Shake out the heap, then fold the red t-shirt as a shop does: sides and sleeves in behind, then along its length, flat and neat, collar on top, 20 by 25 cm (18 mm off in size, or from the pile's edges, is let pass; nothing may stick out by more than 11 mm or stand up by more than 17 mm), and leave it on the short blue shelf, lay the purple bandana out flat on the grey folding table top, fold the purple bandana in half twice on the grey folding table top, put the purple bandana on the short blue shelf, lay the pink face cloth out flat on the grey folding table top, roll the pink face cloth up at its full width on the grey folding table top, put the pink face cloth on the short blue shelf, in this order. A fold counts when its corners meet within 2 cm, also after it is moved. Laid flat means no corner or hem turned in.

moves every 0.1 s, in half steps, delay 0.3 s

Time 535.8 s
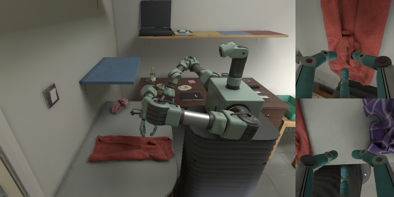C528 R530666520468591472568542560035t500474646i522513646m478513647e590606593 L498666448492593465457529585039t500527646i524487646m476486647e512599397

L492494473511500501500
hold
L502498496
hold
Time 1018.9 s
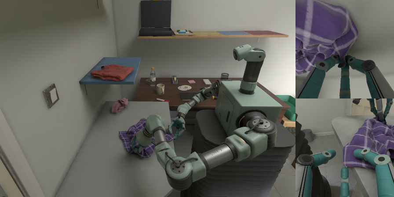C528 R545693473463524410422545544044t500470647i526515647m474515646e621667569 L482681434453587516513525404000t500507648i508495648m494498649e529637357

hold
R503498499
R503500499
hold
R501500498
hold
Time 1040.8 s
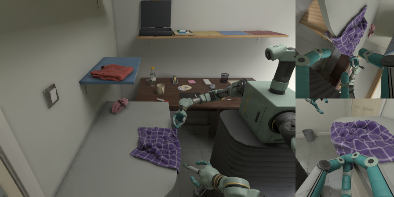C528 R551687487463524410422545544000t500499646i508503643m495509647e638668564 L551671388460550577421439498066t500541647i536479646m464480646e624626295

L509518491499526536500
L509520491498528538500
L507520495497530539500
L506520497499530540500e495524504
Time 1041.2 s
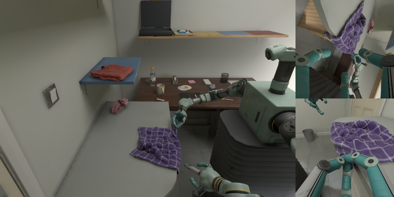C528 R551687487463524410422545544000t500499646i508503643m495509647e638668564 L552672388461545580428431504066t500541647i536479646m464480646e625627295

L506518497499530540500e494528506
L505516496499528540500e494528506
L504516497499526540500
L503522499499520543500
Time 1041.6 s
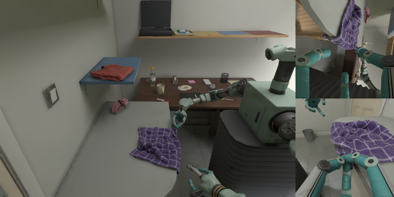C528 R551687487463524410422545544000t500499646i508503643m495509647e638668564 L553676387466538586446417516066t500541647i536479646m464480646e626631295

L502526501500516546500
L504530502502512547500
L503532504502510547500
L503534504502510547500
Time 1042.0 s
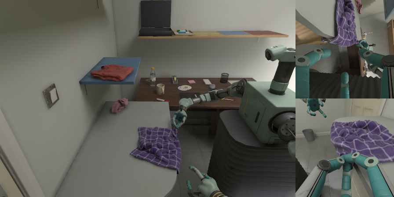C528 R551687487463524410422545544000t500499646i508503643m495509647e638668564 L553679386470531590470407522066t500541647i536479646m464480646e626636296

L503534504501510548500
L503534506501510548500
L503534506502510547500
L503536506502510547500
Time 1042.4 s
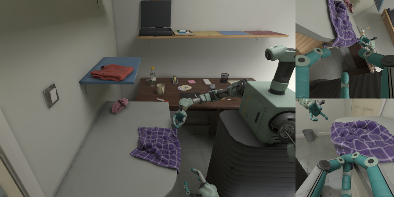C528 R551687487463524410422545544000t500499646i508503643m495509647e638668564 L553684387469523592493403522066t500541647i536479646m464480646e627644298

L502536505502510547500
L501538507503510545500
L500540509502508542500
L497552514501508532500
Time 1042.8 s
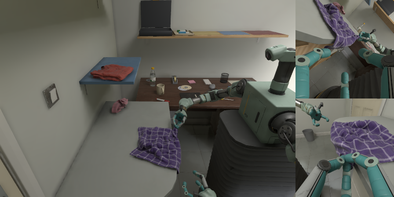C528 R551687487463524410422545544000t500499646i508503643m495509647e638668564 L554691388470512595525405520066t500541647i536479646m464480646e629655302

L489568519
L484574521501502507500e482566554
L482566520
L487544516
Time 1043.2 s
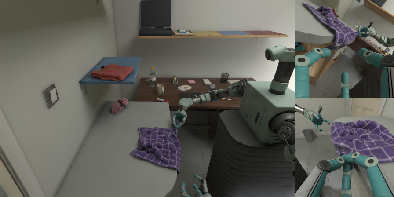C528 R551687487463524410422545544000t500499646i508503643m495509647e638668564 L553698389473504596547413517066t500541647i536479646m464480646e629665308

L492522510
hold
hold
hold
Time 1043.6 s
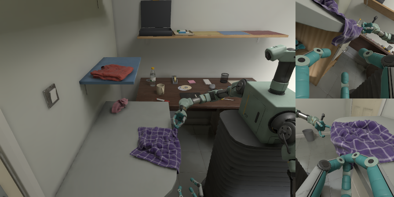C528 R551687487463524410422545544000t500499646i508503643m495509647e638668564 L550709393473503596548414516066t500541647i536479646m464480646e626675316

hold
L497496501500498500500
L494494503500496500500
L489494503
L488496505500494500500
L488496505
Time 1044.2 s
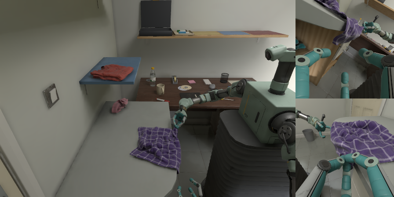C528 R551687487463524410422545544000t500499646i508503643m495509647e638668564 L550710393473504596548414517066t500541647i536479646m464480646e626676317

L490496506500494500500
L490494506499494502500
L489494508499494502500
L489496508500494500500
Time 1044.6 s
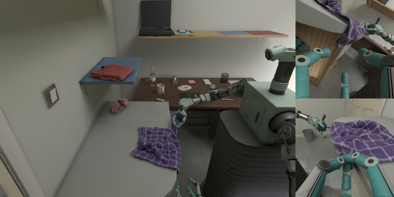C528 R551687487463524410422545544000t500499646i508503643m495509647e638668564 L548709394470503595547414518066t500541647i536479646m464480646e626676317

L489496508500494500500
L491496509500494500500
L491496509500494500500
L492496511500494500500
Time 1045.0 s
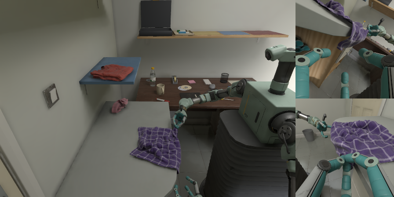C528 R551687487463524410422545544000t500499646i508503643m495509647e638668564 L545709395467504594547414520066t500541647i536479646m464480646e626677318

L492496511500492500500
L492496511
L494496511500494500500
L494496511500496500500
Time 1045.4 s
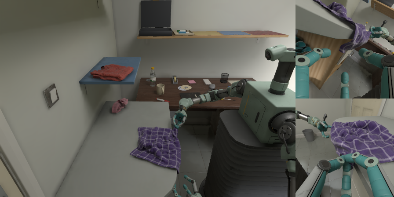C528 R551687487463524410422545544000t500499646i508503643m495509647e638668564 L543708397464504593546414521066t500541647i536479646m464480646e626678319

L495494513500496500500
L493496512500496500500
L495496513500496500500
L495496513
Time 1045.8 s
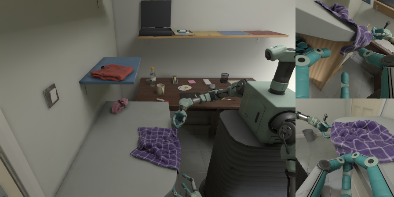C528 R551687487463524410422545544000t500499646i508503643m495509647e638668564 L542708399461504592545414523066t500541647i536479646m464480646e626679320

L497496514
L497496514500498500500
L497496514
L497496514499498502500
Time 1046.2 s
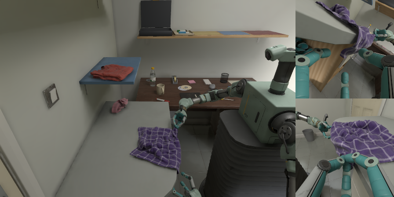C528 R551687487463524410422545544000t500499646i508503643m495509647e638668564 L541708400459504591545414524066t500541647i536479646m464480646e626680321

L498496512499498502500
L500498513
L500498513500498500500
L499498515
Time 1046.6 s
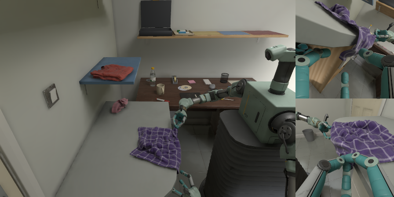C528 R551687487463524410422545544000t500499646i508503643m495509647e638668564 L540708403458504591545414524066t500541647i536479646m464480646e625681322

L499496515
L499496515
L501496514502498501500
L501496514
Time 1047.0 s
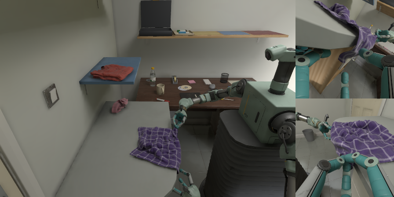C528 R551687487463524410422545544000t500499646i508503643m495509647e638668564 L540708406457504590544414525066t500541647i536479646m464480646e625682323

L501496514
L501496514500500500500
L501496514
L500498513
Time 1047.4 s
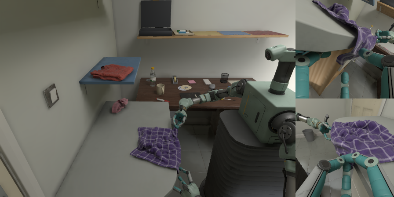C528 R551687487463524410422545544000t500499646i508503643m495509647e638668564 L539708408456503590545414525066t500541647i536479646m464480646e625683324

L500498513
L500498512
L502498508
hold
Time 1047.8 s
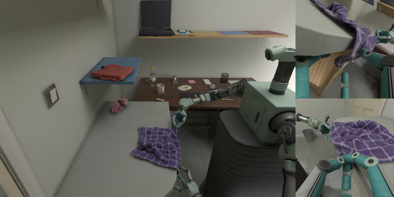C528 R551687487463524410422545544000t500499646i508503643m495509647e638668564 L539707411456503590544414525066t500541647i536479646m464480646e624683325

hold
hold
L501498503t500495500i496503500m504502500
L503496504
L503496506t500495500m504502500
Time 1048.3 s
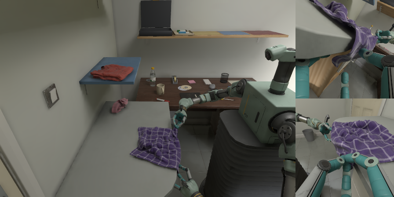C528 R551687487463524410422545544000t500499646i508503643m495509647e638668564 L539707412456503590544414525066t500541647i536479646m464480646e623684326

L503496506t500495500i496502500m504502500
L503498506t500495500i496502500m504502500
L502498508t500495500i496502500m504502500
L502498508t500495500i496502500m504502500
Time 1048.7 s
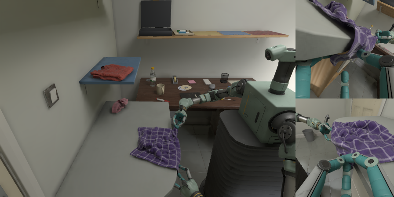C528 R551687487463524410422545544000t500499646i508503643m495509647e638668564 L539707413456503590544414525057t500536647i532482646m468482646e623684326

Lt500495500i496502500m504502500
L503498504t500495500i496502500m504502500
Lt500495500i496502500m503502500
Lt500495500i496502500m503502500
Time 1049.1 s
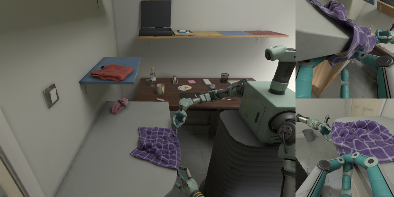C528 R551687487463524410422545544000t500499646i508503643m495509647e638668564 L539707414456503590544414525046t500529647i527484646m473484646e623684327

Lt500495500i496502500m503502500
Lt500495500i496502500m503502500
Lt500495500i496502500m503502500
Lt500495500i496503500m503502500
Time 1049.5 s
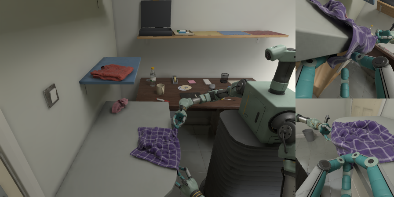C528 R551687487463524410422545544000t500499646i508503643m495509647e638668564 L540707414456503590544414525035t500523647i523487646m477486646e623685327

Lt500495500i496503500m504502500
Lt500495500i496503500
Lt500495500i496502500m504502500
Lt500495500i496502500m504502500
